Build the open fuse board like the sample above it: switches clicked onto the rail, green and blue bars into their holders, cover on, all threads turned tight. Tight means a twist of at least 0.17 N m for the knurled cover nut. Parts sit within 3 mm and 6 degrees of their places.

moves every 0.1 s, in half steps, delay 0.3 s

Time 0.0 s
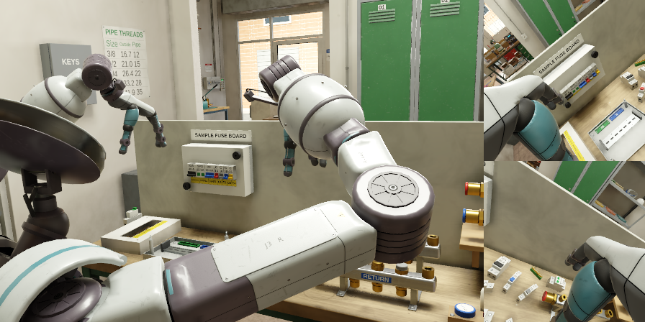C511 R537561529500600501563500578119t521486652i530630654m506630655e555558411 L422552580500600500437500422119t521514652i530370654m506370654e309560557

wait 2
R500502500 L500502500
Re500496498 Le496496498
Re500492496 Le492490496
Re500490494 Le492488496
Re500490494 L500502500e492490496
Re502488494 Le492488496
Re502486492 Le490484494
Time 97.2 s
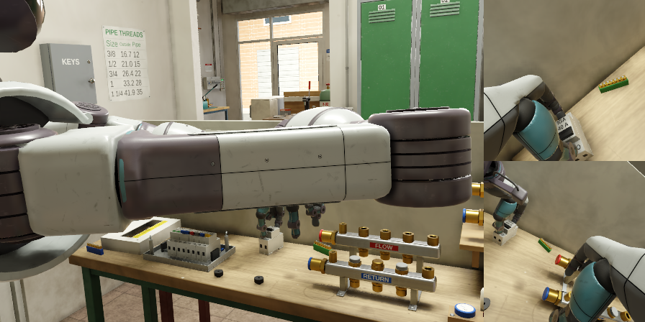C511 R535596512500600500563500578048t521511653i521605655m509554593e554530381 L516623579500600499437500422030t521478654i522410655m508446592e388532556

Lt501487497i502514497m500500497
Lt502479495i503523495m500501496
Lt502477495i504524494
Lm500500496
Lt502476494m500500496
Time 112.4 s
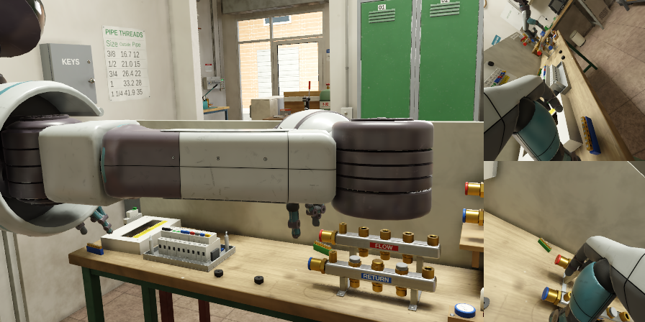C511 R535596512500600500563500578048t521511653i521605655m509554593e542532378 L373622591524594523410513542059t521496653i521388655m509446593e245532544

L494506492502516498500
L498504496500508498500
hold
L500500502
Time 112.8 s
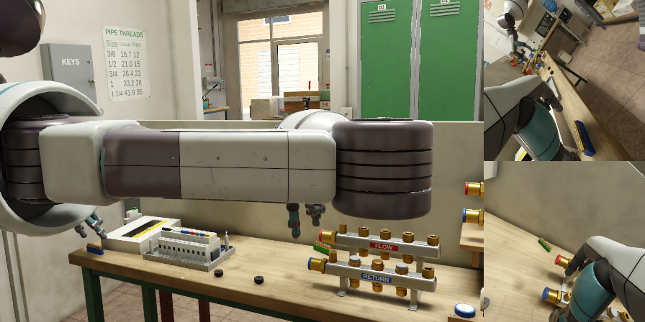C511 R535596512500600500563500578048t521511653i521605655m509554593e542532378 L372624588531593520420514558059t521496653i521388655m509446593e246534545

hold
hold
hold
L500512500
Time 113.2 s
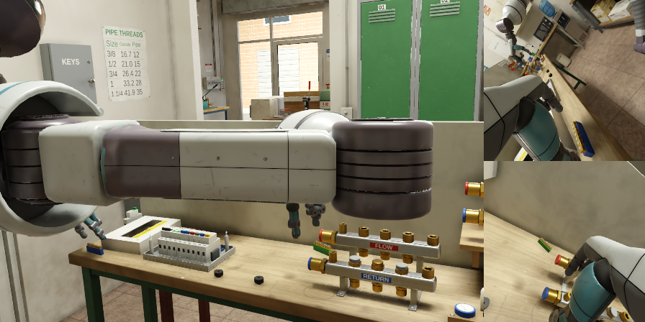C511 R535596512500600500563500578048t521511653i521605655m509554593e542532378 L372624587533593519422515561059t521496653i521388655m509446593e246534545

L500524500502498502500
L500530500502496502500
L500528500e504498506
L500528502500496500500
L500524502
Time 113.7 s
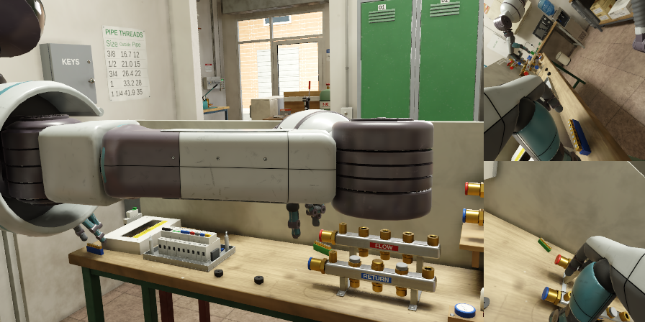C511 R535596512500600500563500578048t521511653i521605655m509554593e542532378 L371627587532593520422514561059t521496653i521388655m509446593e246535545

L500514500
hold
hold
Lt500499500
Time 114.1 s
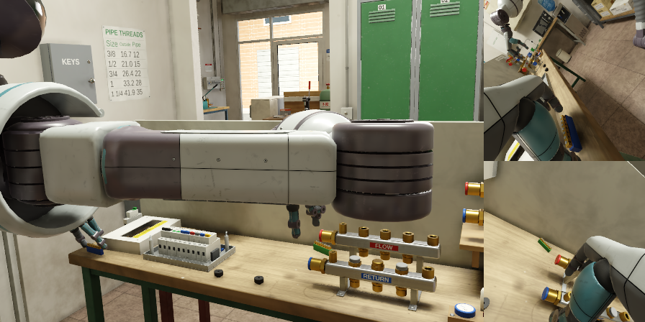C511 R535596512500600500563500578048t521511653i521605655m509554593e542533378 L371633588531593521420514559059t521496653i521388655m509446593e248535547

Lt500495500i500504500
hold
Lt500496500
Lt500496500i500504500
Lt500496500
Lt500496500i500504500
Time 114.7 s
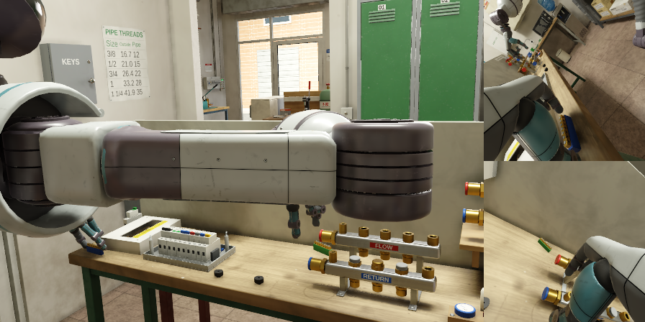C511 R535596512500600500563500578048t521511653i521605655m509554593e542533378 L371633588531593521420513559054t521493653i521391655m509446593e248535547

Lt500496500i500504500
Lt500496500i500504500
Lt500496500i500504500
Lt500496500i500504500
Lt500497500
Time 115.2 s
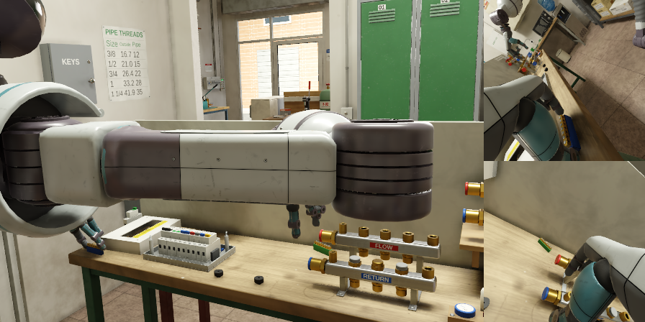C511 R535596512500600500563500578048t521511653i521605655m509554593e542533378 L371633588531593521420513559046t521487653i521397655m509446593e248535547

Lt500489499i501511499m500500497
Lt501481498i502519498m500501496
Lt501479498i502520498
Lt502477497i503522497m500500496
Li503522497m500500496
Lm500500496
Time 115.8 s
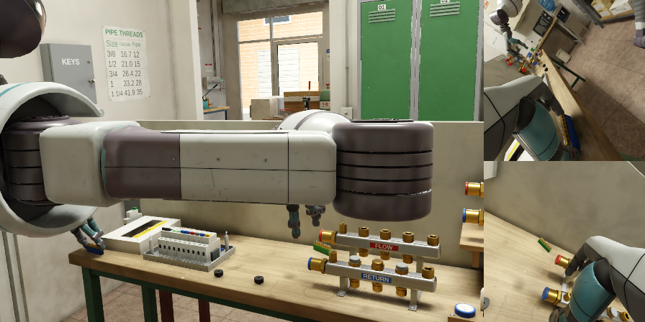C511 R535596512500600500563500578048t521511653i521605655m509554593e542533378 L371633588531593521420513559041t521484653i521400655m509446590e248535547

Lt501477497m500500496
hold
Lm500500496
hold
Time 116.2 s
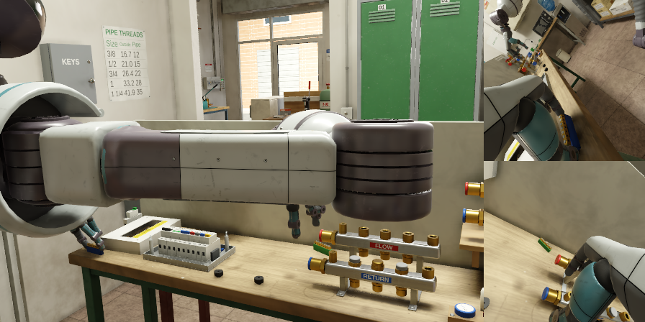C511 R535596512500600500563500578048t521511653i521605655m509554593e542533378 L371633588531593521420513559040t522484653i522400655m509447585e248535547

Lm500499497
L500496500
L500482496
L506464490t502477497m500499499
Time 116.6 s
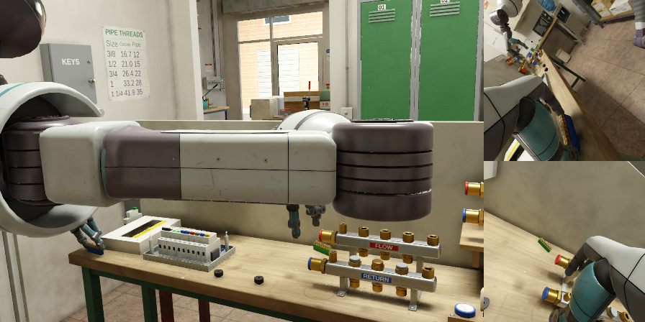C511 R535596512500600500563500578048t521511653i521605655m509554593e542533378 L371633588531593521420513559040t521484653i522400655m509446581e248535547

L529452481498498502500
L555446476494496502500
L579450479492496502500e541478541
L594456487492496502500e558476554
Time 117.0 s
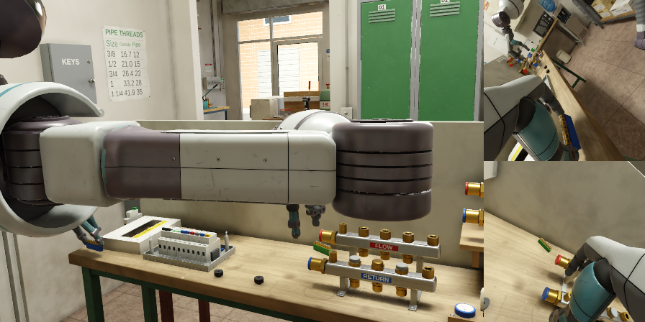C511 R535596512500600500563500578048t521511653i521605655m509554593e542533378 L372628586531593521420513559041t521484653i522400655m509445579e246535546

L600460495492498502500e572476562
L600466497492498502500e578476562
L602464499492496502500e582474559
L602470499492496502500e584476555
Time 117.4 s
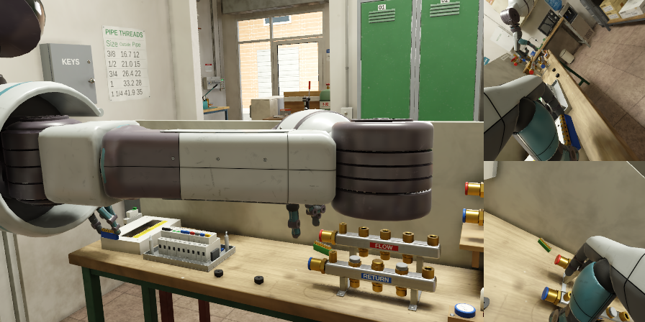C511 R535596512500600500563500578048t521511653i521605655m509554593e542532378 L389618582528594517418515556041t522484653i522400655m509445579e254531553

L604472503494496500500e588478551
L606472503494496500500e592476547
L604480503492496502500e597482545
L604480505492496500500e597486539
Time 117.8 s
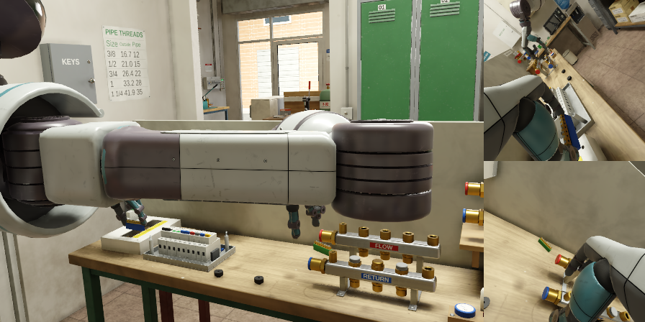C511 R535596512500600500563500578048t521511653i521605655m509554593e542533379 L411611582526596512417516553041t522484653i522400655m509445579e272525566

L604484507492498500500e599490535
L606488507494498500500
L606500507494496500500
L606506507494496500500e601510521
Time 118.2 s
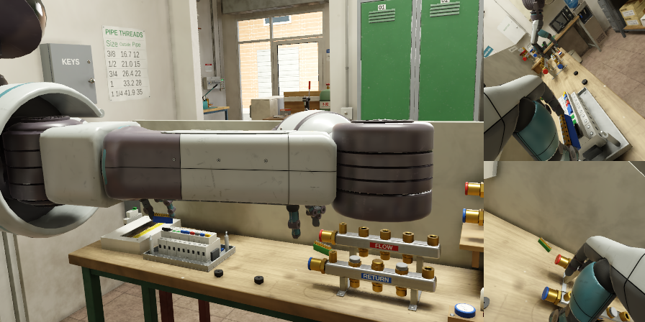C511 R535596512500600500563500578048t521511653i521605655m509554593e542533379 L433607582524597506415518549041t522484653i522400655m509445579e293521575

L598524509494496500500e601520517
L588542507494496500500e592532513
L560564504e566548508
L532568505e542548505
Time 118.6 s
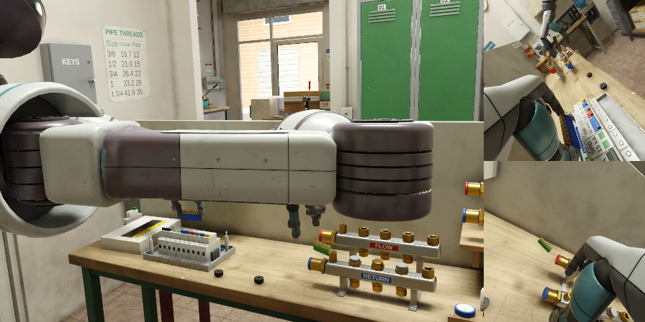C511 R535596512500600500563500578048t521511653i521605655m509554593e542533378 L453607583523597502414519547041t522484653i522400655m509445579e315522581

L510558504500500498500
L498548500
L498524500
hold
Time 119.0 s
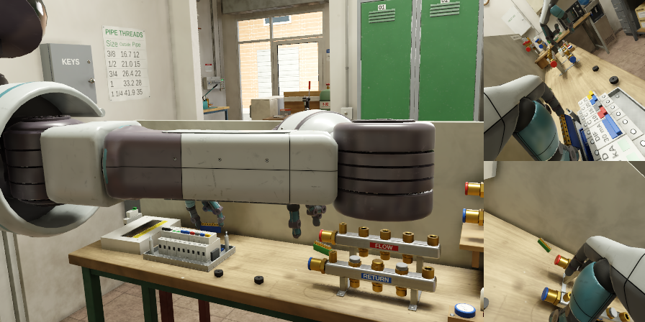C511 R535596512500600500563500578048t521511653i521605655m509554593e542532378 L468619584522598499413520545041t522484653i522400655m509445579e330530583

hold
hold
L502514498502500500500
L504526496504500500500
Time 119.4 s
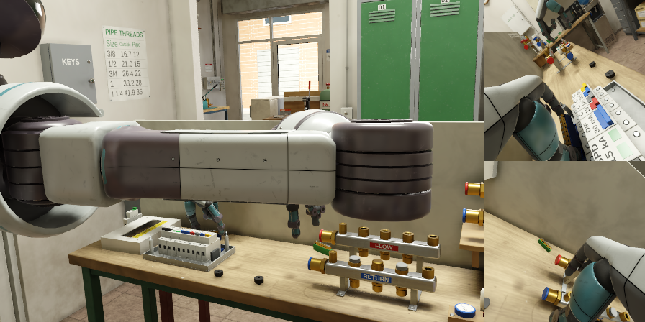C511 R535596512500600500563500578048t521511653i521605655m509554593e542533378 L467624584523597499413521545041t522484653i522400655m509445579e331535583

L504530496504500500500
L502520500e504506500
L500514500e502504500
L500508500e502502500
